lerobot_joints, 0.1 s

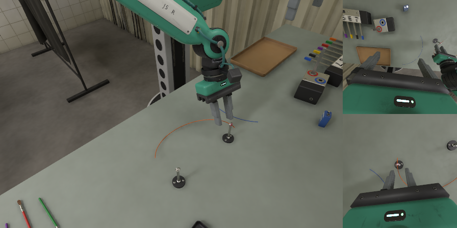R joints -54 133 29 118 68 -44 -100, 577 -324 889, 39 -4 -92, -9 -100 1, 30. L joints 106 8 -87 81 -75 98 -105, 572 -66 1116, 0 0 -100, 0 -100 0, 110. Torso joints 603. Base. Camera 844 -668 1347, -59 38 -72, 59 80 -6
{"right_j1.pos": -54.1, "right_j2.pos": 132.6, "right_j3.pos": 29.1, "right_j4.pos": 117.7, "right_j5.pos": 68.5, "right_j6.pos": -43.5, "right_j7.pos": -99.8, "right_grip.pos": 27, "left_j1.pos": 105.8, "left_j2.pos": 7.8, "left_j3.pos": -86.7, "left_j4.pos": 81.3, "left_j5.pos": -75.3, "left_j6.pos": 97.6, "left_j7.pos": -105.1, "left_grip.pos": 100, "t1.pos": 602.7, "forward.pos": 0.0, "left.pos": 0.0, "turn_left.pos": 0.0}

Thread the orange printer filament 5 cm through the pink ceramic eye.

{"right_j1.pos": -54.5, "right_j2.pos": 133.8, "right_j3.pos": 29.8, "right_j4.pos": 116.3, "right_j5.pos": 69.8, "right_j6.pos": -44.8, "right_j7.pos": -96.8, "right_grip.pos": 27, "left_j1.pos": 105.8, "left_j2.pos": 7.8, "left_j3.pos": -86.7, "left_j4.pos": 81.3, "left_j5.pos": -75.3, "left_j6.pos": 97.6, "left_j7.pos": -105.1, "left_grip.pos": 100, "t1.pos": 602.7, "forward.pos": 0.0, "left.pos": 0.2, "turn_left.pos": 0.0}
